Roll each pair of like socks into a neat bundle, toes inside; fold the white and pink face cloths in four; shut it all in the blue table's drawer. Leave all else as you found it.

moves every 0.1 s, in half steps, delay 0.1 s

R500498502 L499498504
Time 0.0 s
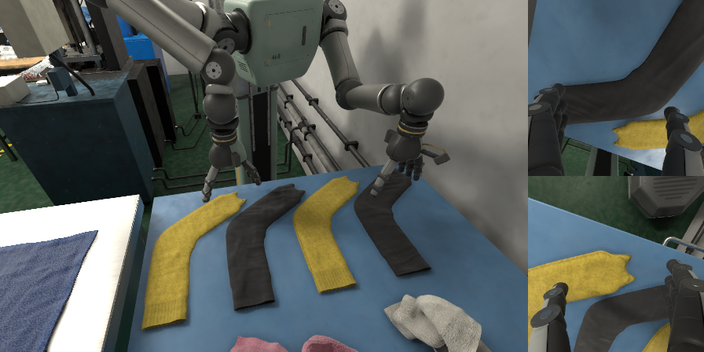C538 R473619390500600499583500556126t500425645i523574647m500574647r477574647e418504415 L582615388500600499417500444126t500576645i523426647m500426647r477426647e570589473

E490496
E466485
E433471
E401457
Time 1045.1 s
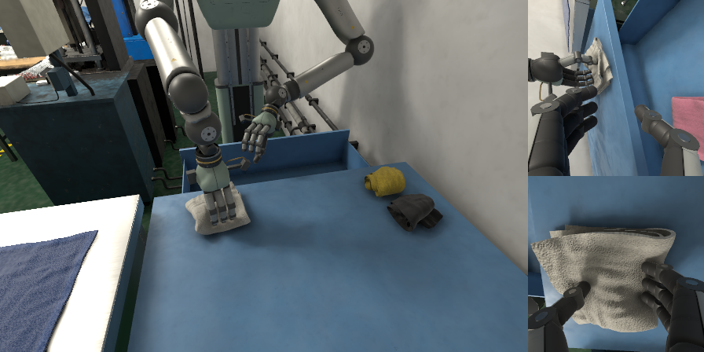C538 R465625377500600497537497407069t500456645i523542647m500542646r477542647e430528439 L488620429466545418517589542049t500534645i523467646m500468646r477468646e582563510

R502502517500520500500 L486508498493508502500
R502502517500520500500 L488510499493508502500
R502502517500520500500 L488510497493510504500
R502502517501520498500 L488512497493508504500
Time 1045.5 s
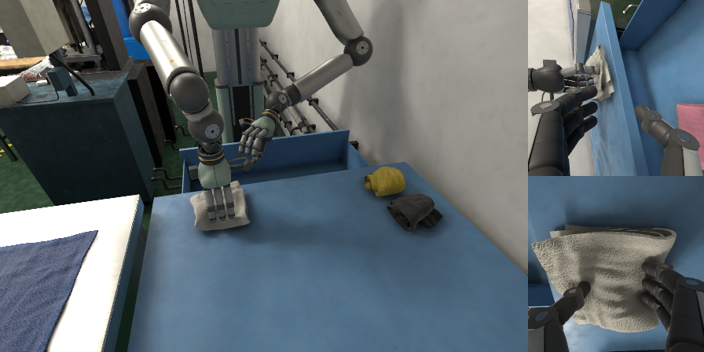C538 R466625380500600497523497403069t500456645i523542647m500543646r477542647e427530439 L485622428460540418518592536049t500534645i523467646m500468646r477468646e581564509

R499502518502520499500 L488512497493508504500
R499502518502520501500 L486512498493508504500
R500500516500520500500 L488512497493506504500
R498500516500520500500 L488514497493506504500
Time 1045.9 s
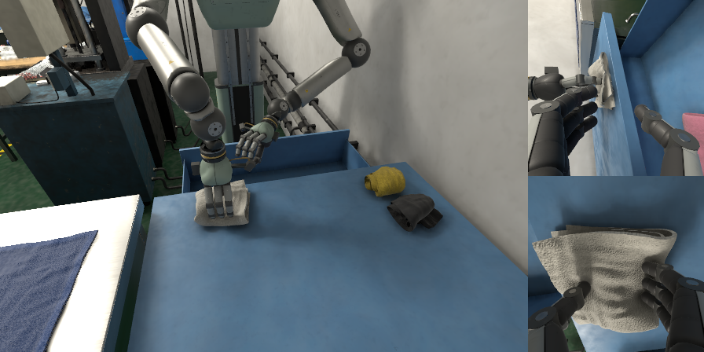C538 R467625382500600497509497400068t500456645i523542647m500543646r477542647e424531439 L482625427454534418517594530049t500534645i523467646m500468646r477468646e579565509

R498502516500518500500 L488514499493506502500
R497502512500510500500 L492508500496504501500
hold
hold
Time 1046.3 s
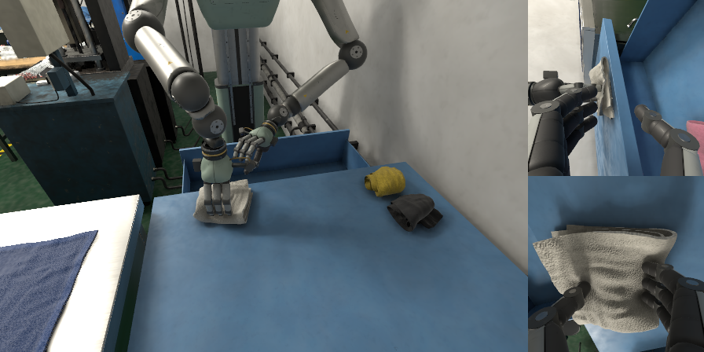C538 R467625384500600497500497400068t500457645i523542647m500543646r477542647e422533440 L481627427451531418516595526049t500534645i523467646m500468646r477468646e577566509

hold
hold
hold
L498498499
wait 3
R497500512
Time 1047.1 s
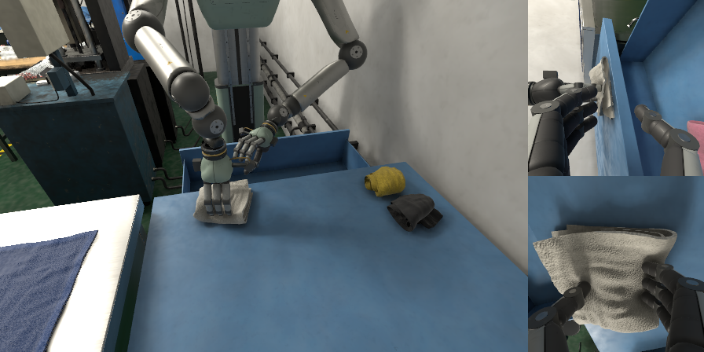C538 R467625384500600497500497400068t500457645i523542647m500543646r477542647e422533440 L480627427451531418516595527049t500534645i523467646m500468646r477468646e577566509

R495500519
R494500521
R492500521
R494500523
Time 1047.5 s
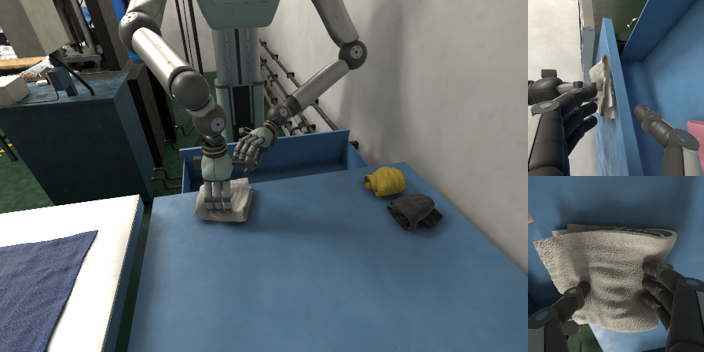C538 R467625387500600497500497400068t500457645i523542647m500543646r477542647e418534440 L480626427451531418516595527049t500534645i523467646m500468646r477468646e577566509

R494500521
R495500519
R495500519e488498499
R494500515
